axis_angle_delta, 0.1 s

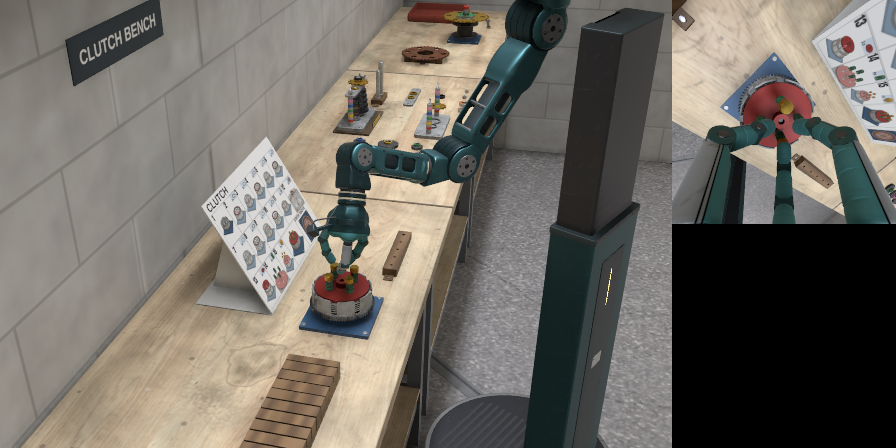R 247 467 1002, 25 -4 -97, 68 -71 20, 25, tips 0 -21 152, 18 10 153, -18 11 153. Base. Camera -763 1592 1905, 59 -65 -47, -75 -67 -2

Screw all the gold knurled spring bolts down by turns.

position: -0.5 -0.6 0.3; rotation: -0.20 -0.57 0.80 10.0; gripper: 2.6; thumb: 0.0 0.0 0.0; index: 0.0 0.0 0.0; middle: 0.0 0.0 0.0
base: 0.0 0.0 0.0
